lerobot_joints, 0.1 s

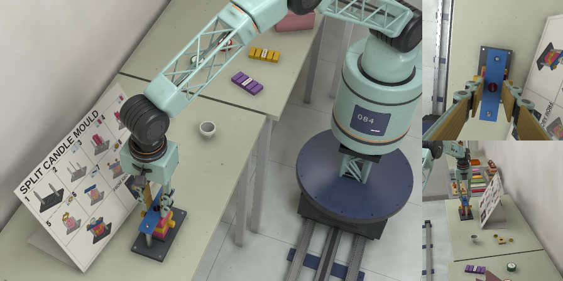R joints 29 50 66 0 65 -29, 877 -466 138, -1 0 -100, 0 -100 0, 37. Torso joints 25. Base. Camera 1635 -8 1419, -61 -24 -76, -37 93 0
{"j1.pos": 28.8, "j2.pos": 49.8, "j3.pos": 65.7, "j4.pos": -0.1, "j5.pos": 64.9, "j6.pos": -28.9, "grip.pos": 21, "t1.pos": 25.0, "forward.pos": 0.0, "left.pos": 0.0, "turn_left.pos": 0.0}

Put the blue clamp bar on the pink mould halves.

{"j1.pos": 28.8, "j2.pos": 50.0, "j3.pos": 65.9, "j4.pos": -0.1, "j5.pos": 64.5, "j6.pos": -28.9, "grip.pos": 16, "t1.pos": 25.0, "forward.pos": 0.1, "left.pos": 0.0, "turn_left.pos": 0.0}
